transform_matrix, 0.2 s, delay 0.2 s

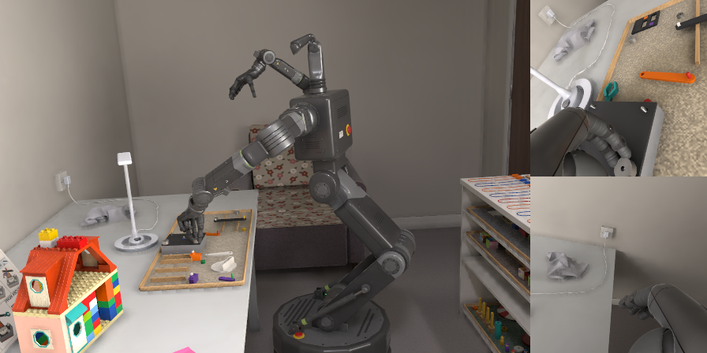R 460 -225 478, -5 41 -91, 99 12 0, 96, tips 15 -12 123, 21 106 124, 4 106 125, -13 107 122, -28 104 102. L 307 534 58, -1 -1 -100, -89 46 0, 17, tips 16 -30 124, 24 -62 125, 6 -62 124, -10 -43 56, -22 -42 51. Base. Camera -648 1992 696, 41 -88 -24, -91 -40 -7
right matrix: -0.109 0.993 -0.052 0.460 0.904 0.121 0.411 -0.225 0.414 -0.002 -0.910 0.478; gripper: 0.096; thumb: 0.015 -0.012 0.123; index: 0.021 0.106 0.124; middle: 0.004 0.106 0.125; ring: -0.013 0.107 0.122; little: -0.028 0.104 0.102
left matrix: -0.460 -0.888 -0.005 0.307 -0.888 0.460 -0.005 0.534 0.007 0.002 -1.000 0.058; gripper: 0.017; thumb: 0.016 -0.030 0.124; index: 0.024 -0.062 0.125; middle: 0.006 -0.062 0.124; ring: -0.010 -0.043 0.056; little: -0.022 -0.042 0.051
base: 0.000 0.000 0.000

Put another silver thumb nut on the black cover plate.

left matrix: -0.918 -0.396 0.000 0.309 -0.396 0.918 -0.009 0.535 0.004 -0.008 -1.000 0.058; gripper: 0.003; thumb: 0.015 -0.039 0.122; index: 0.023 -0.055 0.123; middle: 0.006 -0.057 0.122; little: -0.021 -0.041 0.052
